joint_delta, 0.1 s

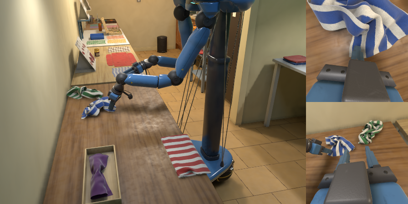R joints -16 -20 124 -16 -38 17, 507 -136 959, 92 8 -38, 9 -100 0, 50. L joints -10 20 77 7 -74 -18, 634 88 822, 37 -19 -91, -46 -89 0, 0. Torso joints 688. Base. Camera 654 1582 1540, -18 -89 -42, -98 20 -2

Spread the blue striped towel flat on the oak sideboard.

L494497517489488529500 B500500500
